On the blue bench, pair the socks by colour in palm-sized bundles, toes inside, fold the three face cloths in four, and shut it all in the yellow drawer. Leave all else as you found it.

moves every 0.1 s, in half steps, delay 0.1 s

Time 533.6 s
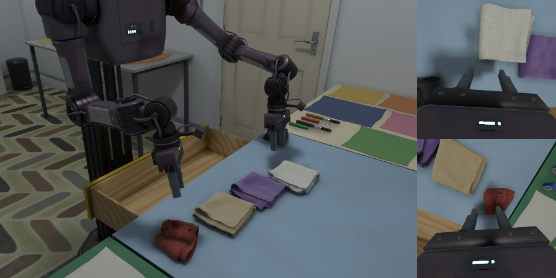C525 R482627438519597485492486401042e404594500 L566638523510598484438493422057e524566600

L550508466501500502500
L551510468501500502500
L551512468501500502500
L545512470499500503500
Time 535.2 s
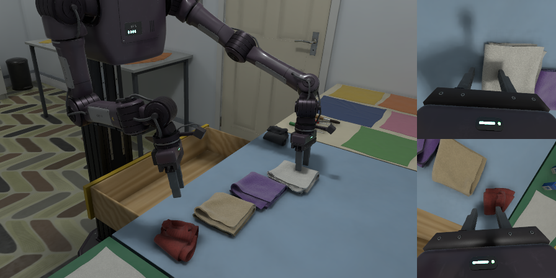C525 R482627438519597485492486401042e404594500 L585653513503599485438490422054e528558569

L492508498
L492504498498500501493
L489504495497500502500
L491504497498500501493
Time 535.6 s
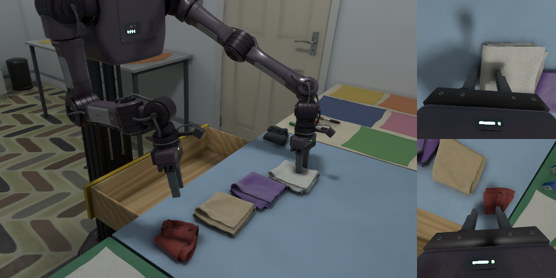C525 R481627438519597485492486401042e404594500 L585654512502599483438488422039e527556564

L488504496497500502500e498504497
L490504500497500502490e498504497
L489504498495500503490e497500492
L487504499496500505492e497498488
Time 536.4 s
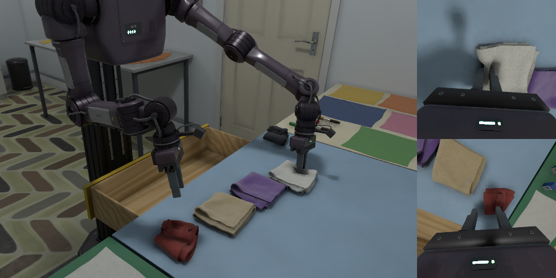C525 R481627438519597485493486401042e404594500 L583654509498597477438481424012e527557564

Le495504496
L489504502500500500495e498500494
L489504502500500500495e498498494
L492504503500500500495
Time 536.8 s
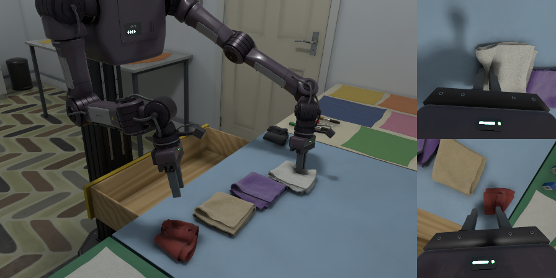C525 R481627438519597485493486401042e404594500 L582654508498597477438481424010e526558565

hold
hold
L492480506498500504500
L490456510493500507500
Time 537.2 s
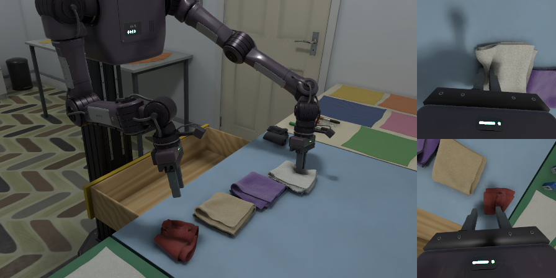C525 R481627438519597485492486401042e404594500 L582654508498597477438481424010e526558565

L489444515488502508500
L485440517487502506500
L479442519489502505500
L477446520489502505500
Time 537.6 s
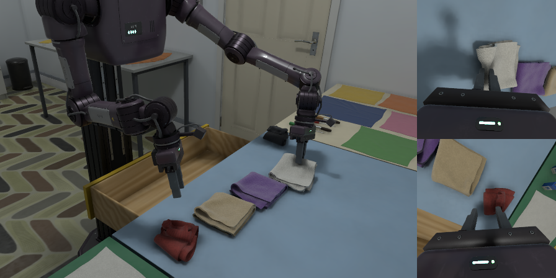C525 R482627438519597485492486401042e404594500 L581643510493595470439473426009e528561576

L476450521487502506500
L474456522487502506500
L472460526492502506500e499504544
L469462529493502505500e502498549
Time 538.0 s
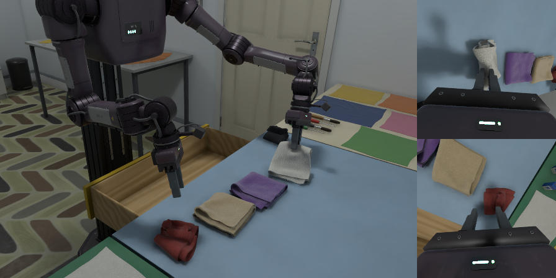C525 R481627438519597485493486401042e404594500 L576633515490592462439464429009e526565588

L464464532493502505500e499494559
L459466535493502505500e498488564
L454468536493502505500e497482570
L453474537493502505500e495476571
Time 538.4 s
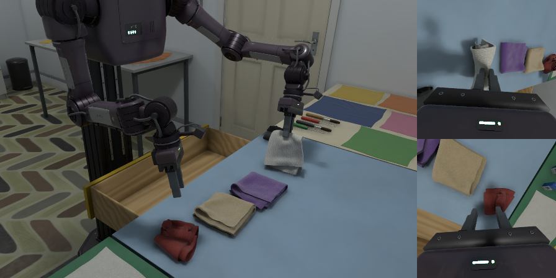C525 R482627438519597485493486401042e404594500 L569625522487590458439460432009e525564602

L454480539493502505500e492472571
L454486539493502505500e490466570
L451494538495500503500e489466566
L451496538497500502500e483472557
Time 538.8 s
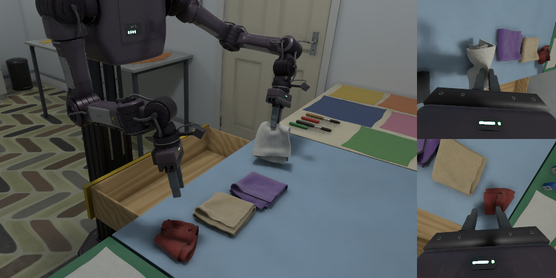C525 R482627438519597485493486401042e404594500 L559621531484588455439455434009e523557619

L451498538
L451498538497502502500
L449498539
L448498540498500501500
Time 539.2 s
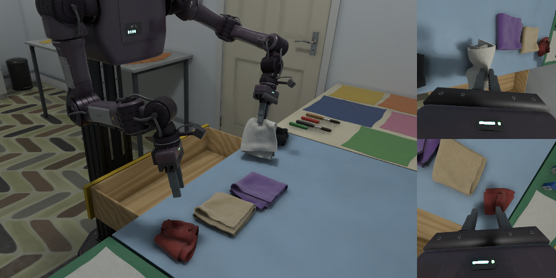C525 R482627438519597485493486401042e404594500 L548621539483587453440453435009e519551632

L448498540498500501500
L448498540
L449498539498500501500
L448500538497500502500
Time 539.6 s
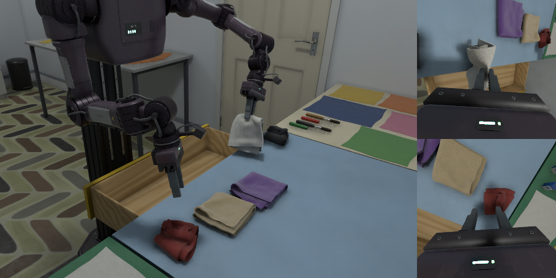C525 R482627438519597485493486401042e404594500 L537621548482586453440452436009e514538643

L445504540
L440508543
L440514543
L443522544501500502500
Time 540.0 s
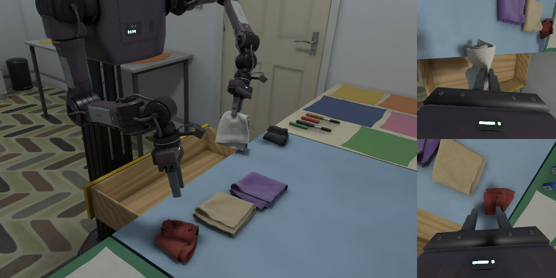C525 R482627438519597485493486401042e404594500 L525622557481586452441451436009e517513644

L453530537
L465536526
L479544515499500503500
L488552508
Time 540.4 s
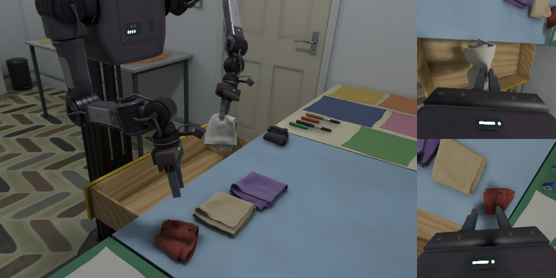C525 R481627438519597485492486401042e404594500 L515629565481586452441451436009e517508643

L493562505502500503500
L495570503
L496580501501500502500
L496582501503500501500
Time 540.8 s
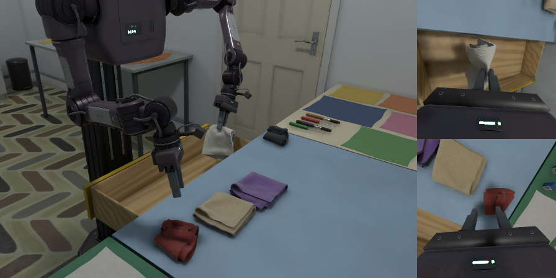C525 R482627438519597485493486401042e404594500 L513643566479586453442450436009e513527647

L496550501
L497514499
hold
hold
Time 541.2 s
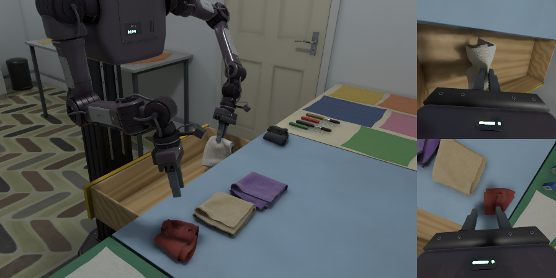C525 R482627438519597485493486401042e404594500 L513655567478586454442451435009e508541647

hold
hold
hold
hold
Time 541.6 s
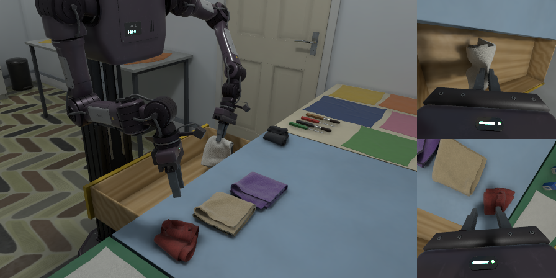C525 R482627438519597485492486401042e404594500 L513654567478586454442451435009e508541647

hold
hold
hold
hold
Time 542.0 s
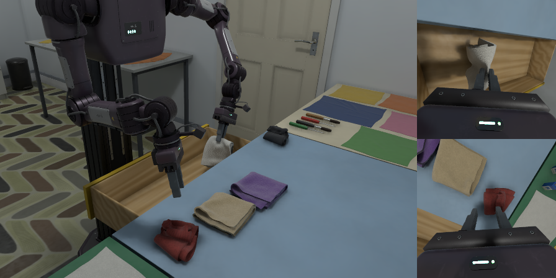C525 R482627438519597485493486401042e404594500 L513654567478586454442451435009e508541647

hold
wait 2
L476502473
L458506449
L461508454
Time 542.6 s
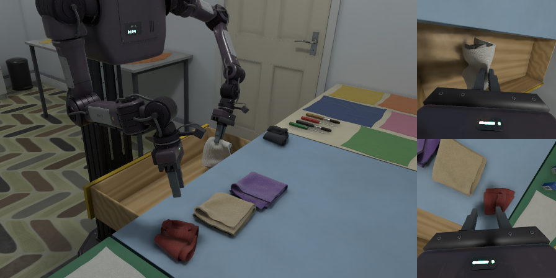C525 R482627438519597485493486401042e404594500 L510655563478586454442451435009e507543647

L476510473
L495516496498500501500
L510520515
L518522526
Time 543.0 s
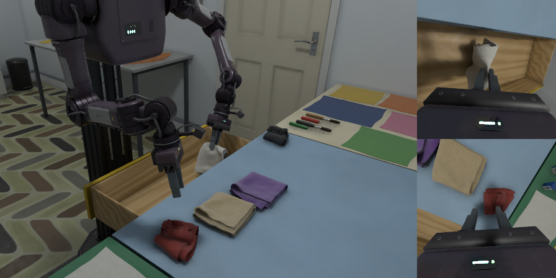C525 R481627438519597485492486401042e404594500 L507658558478586454442450435009e505550645

L524520532
L526518535503498498500
L525514534507498495500
L524512532508500494500
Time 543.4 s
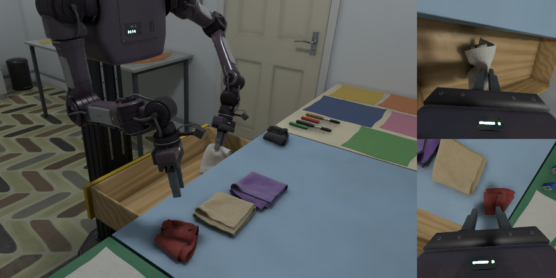C525 R482627438519597485493486401042e404594500 L512663566479587455442452434009e505550646

L526514531508500494500
L525516529510498493500
L521516524510498490500
L519518521510498490500
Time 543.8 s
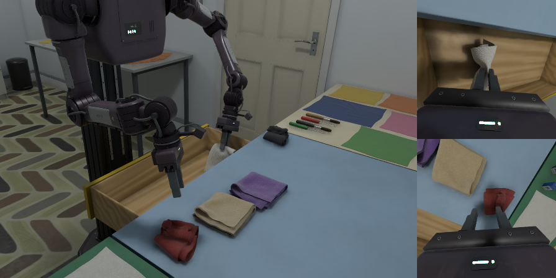C525 R482627438519597485493486401042e404594500 L518667572484591461441459431009e505549645

L521520520510498490500
L521520520514498488500
L520522518517496489500
L517524515517496489500
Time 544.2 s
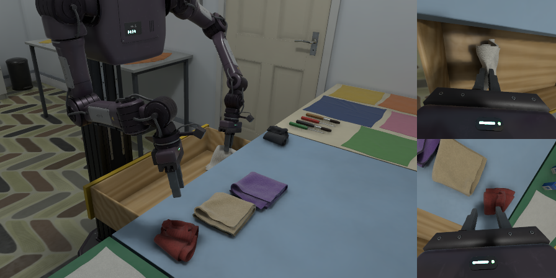C525 R482627438519597485493486401042e404594500 L523672577491595469439470427009e505551645

L516524513515498487500
L517522510517498486500
L514522510515498487500
L511524509514498488500
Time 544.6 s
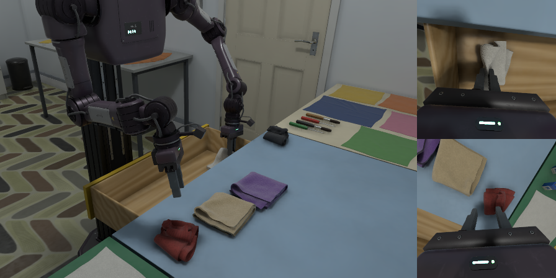C525 R482627438519597485493486401042e404594500 L527677579500598481438485423009e504556643

L509522503514498488500
L506510501
hold
L498498501502500499500
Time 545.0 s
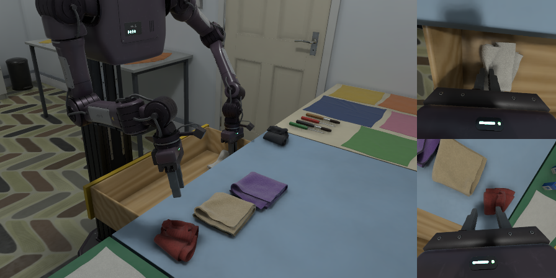C525 R482627438519597485493486401042e404594500 L529681580506599488439494421009e503560640

hold
hold
L497498499500500500511
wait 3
L497498499502500499512
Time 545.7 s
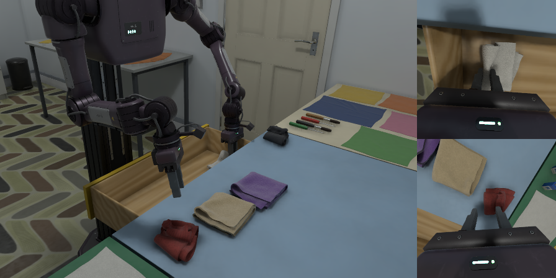C525 R482627438519597485493486401042e404594500 L529681580506599488439494421020e503560640

hold
L496492498
L495474496
L495456496500500500504
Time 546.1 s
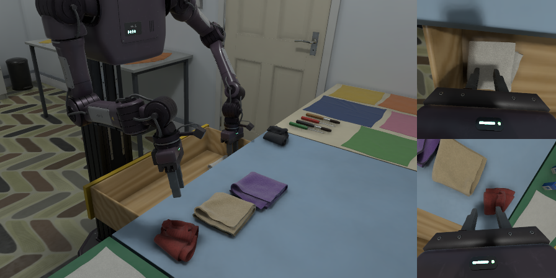C525 R482627438519597485493486401042e404594500 L529680580506599489439495421032e503560640

L494440495e520458515
L492430491499500498503
L493434486
L491442480499500498503
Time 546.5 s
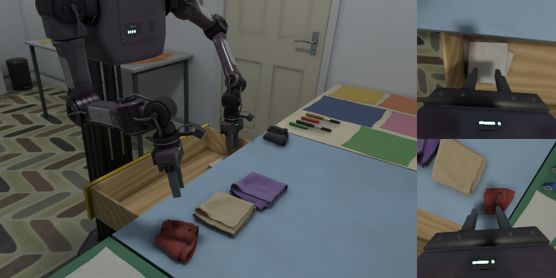C525 R482627438519597485493486401042e404594500 L528668579507599489438495421039e507551644

L494444473
L496446466499500498503
L497448461496500498500
L498454458
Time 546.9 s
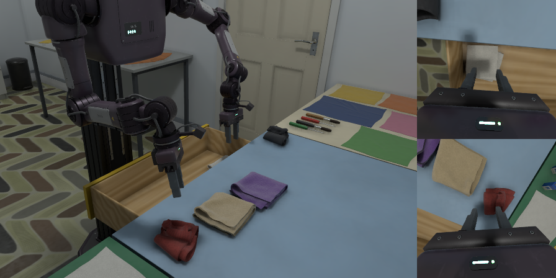C525 R482627438519597485493486401042e404594500 L527656573508599488438495421045e509545645

L496472473
hold
hold
hold
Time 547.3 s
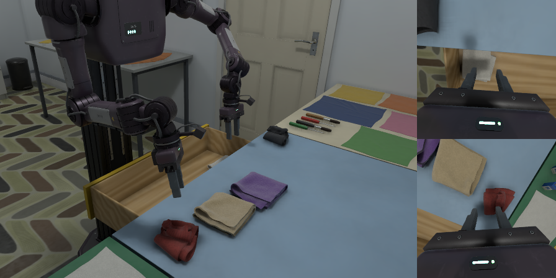C525 R482627438519597485493486401042e404594500 L527649567509599486438495421045e510546644

L504486471500500500503
L512474439500500500504
L514472428
L513474431
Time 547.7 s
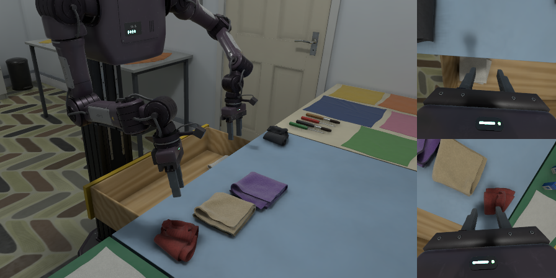C525 R481627438519597485493486401042e404594500 L529646559509599486438494421049e510552640

L514476432
L516480431498500501504
L516482431
L517484433e527524433
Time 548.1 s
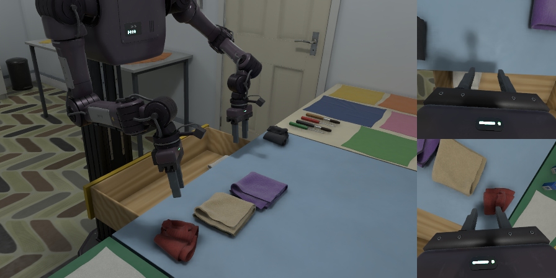C525 R482627438519597485493486401042e404594500 L533641544508599485438493421053e513563628

L517490433e537506434
L518494434e538496435
L518494434e537492434
L519496436499500503500e535488430
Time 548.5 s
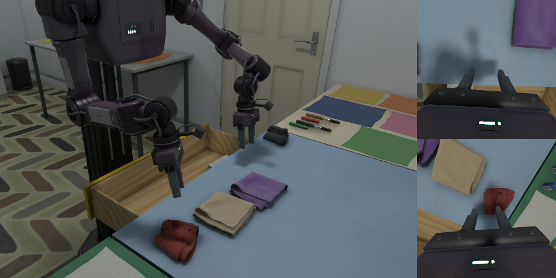C525 R482627438519597485492486401042e404594500 L538640529508599486438494421053e520566614

L521498435501500504500e525494427
L522500437502500503500e521494425
L522502437e519488424
L525500437501500502500e513490426
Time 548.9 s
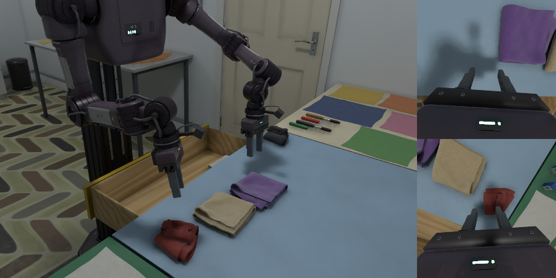C525 R481627438519597485492486401042e404594500 L543640514505599487439493421053e526564598

L525502437499500503500
L525506437501500504500
L525508437
L524508443501500502500
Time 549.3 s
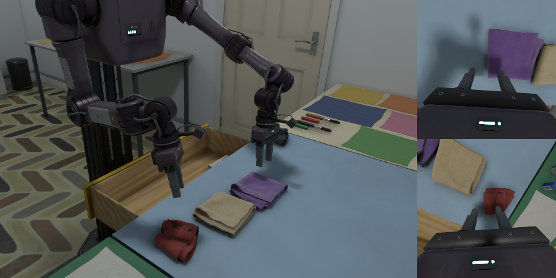C525 R481627438519597485492486401042e404594500 L549641500502599488439491421053e528562581

L514504467
hold
hold
hold
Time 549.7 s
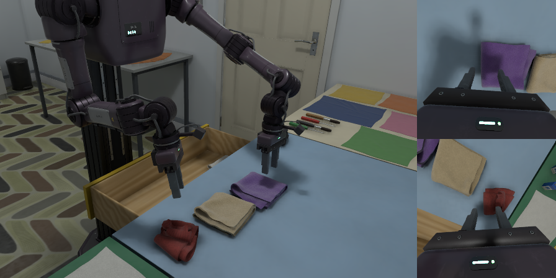C525 R481627437519597485492486401042e404594500 L552642493501599488439492421053e527560571

hold
hold
L495524503501494504500
L491546508501490509500
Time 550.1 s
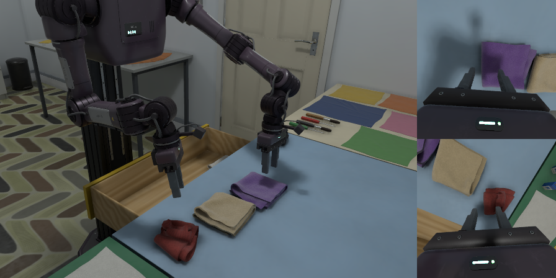C525 R481627438519597485493486401042e404594500 L552643493501599488439491421053e527560571

L493548507502494506500
L497538502
L498528501
L496518501500500500493
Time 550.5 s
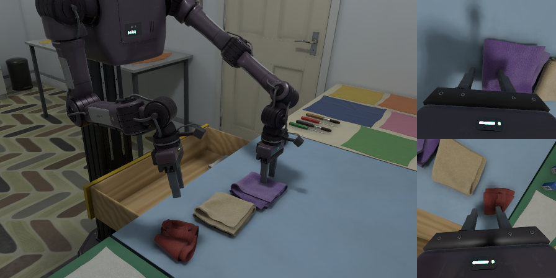C525 R481627438519597485492486401042e404594500 L551653494498599489443490419053e524563568

L494508499498500501500
L493504497497500502486
L492502496
L492502496498500501485
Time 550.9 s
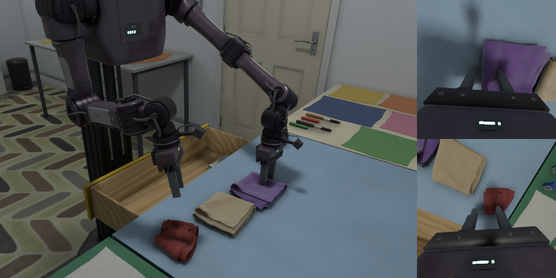C525 R481627438519597485493486401042e404594500 L550655493497599487443487419040e524563567

L493502497497500502500
L494504499495500503490
L493502497495500503490
L494502499496500505493
